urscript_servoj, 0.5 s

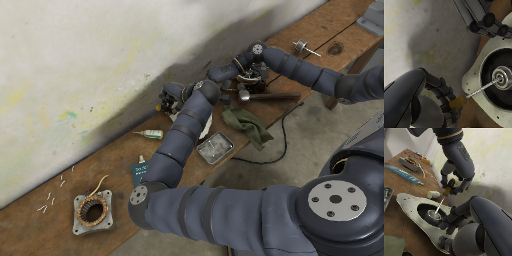R joints 25 14 -25 78 80 -62 -56, 545 -10 47, 2 50 -86, 37 80 47, 8, tips 16 37 124, 24 60 126, 7 59 126, -10 40 66, -22 39 60. L joints 54 32 -76 103 11 -80 35, 586 143 87, 26 48 -84, -90 43 -3, 13, tips 15 -32 124, 24 -60 125, 6 -61 125, -10 -43 56, -22 -42 51. Torso joints 628. Base. Camera 137 405 783, 41 -33 -85, -66 -75 -3
servoj([0.4444, 0.2436, -0.4281, 1.3689, 1.4005, -1.0743, -0.9842]) # right
rq_move(234) # right
set_thumb([0.016, 0.037, 0.124]) # right
set_index([0.024, 0.060, 0.126]) # right
set_middle([0.007, 0.059, 0.126]) # right
set_ring([-0.010, 0.040, 0.066]) # right
set_little([-0.022, 0.039, 0.060]) # right
servoj([0.9511, 0.5606, -1.3291, 1.7890, 0.1999, -1.3899, 0.6047]) # left
rq_move(219) # left
set_thumb([0.015, -0.032, 0.124]) # left
set_index([0.024, -0.060, 0.125]) # left
set_middle([0.006, -0.061, 0.125]) # left
set_ring([-0.010, -0.043, 0.056]) # left
set_little([-0.022, -0.042, 0.051]) # left
set_torso([0.628])
set_base([0.000, 0.000, 0.0000])

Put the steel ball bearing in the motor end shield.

servoj([0.4481, 0.2375, -0.4306, 1.3520, 1.3999, -1.0725, -0.9920]) # right
rq_move(222) # right
set_thumb([0.014, 0.031, 0.125]) # right
set_index([0.023, 0.059, 0.126]) # right
set_little([-0.021, 0.039, 0.060]) # right
servoj([0.9456, 0.6010, -1.3085, 1.7579, 0.2876, -1.2931, 0.6162]) # left
rq_move(254) # left
set_thumb([0.019, -0.056, 0.115]) # left
set_index([0.022, -0.049, 0.121]) # left
set_middle([0.005, -0.049, 0.120]) # left
set_little([-0.021, -0.041, 0.052]) # left
set_base([0.000, 0.000, 0.0007])
